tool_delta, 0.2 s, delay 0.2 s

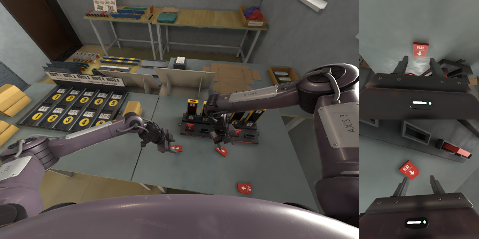R 247 633 289, 38 91 -17, 91 -33 27, 58. L -30 649 291, 50 86 7, -14 0 99, 58. Base. Head 0 54. Camera 1551, 0 81 58, 100 0 0

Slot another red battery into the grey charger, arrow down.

R508485504510484439500 L500500500 B500500500
